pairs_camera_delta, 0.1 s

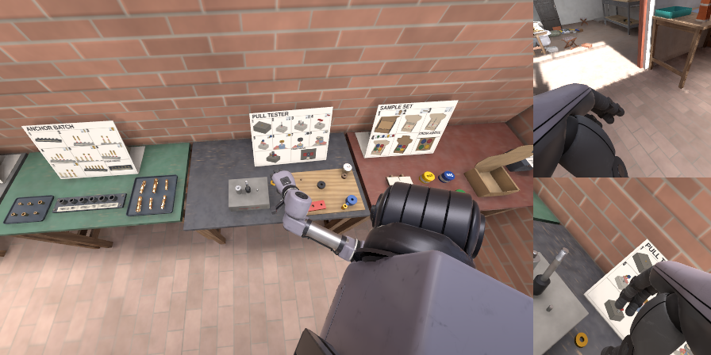R 48 32 841, -1 18 98, -37 -91 16, 48, tips 15 16 125, 23 78 126, 5 79 125, -14 79 122, -35 79 109. L -229 620 546, -49 25 83, 18 -91 38, 96, tips 15 12 123, 26 -105 124, 5 -106 125, -16 -106 122, -40 -102 103. Base. Head -59 63. Camera 1748, 0 -45 -89

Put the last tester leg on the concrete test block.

R: position x=+26 y=+17 z=+28 rotation rx=-3.0 ry=+19.2 rz=+1.5 grip=+1 thumb thumb_x=+0 thumb_y=+0 thumb_z=+0 index index_x=+0 index_y=+0 index_z=+0 ring ring_x=+0 ring_y=+0 ring_z=+0 little little_x=+0 little_y=+0 little_z=+0 | L: position x=-2 y=+0 z=+0 rotation rx=+0.0 ry=-0.1 rz=+0.0 | base forward=+0 left=+0 turn_left=+0.0 | head pan=+0.1 tilt=+0.0
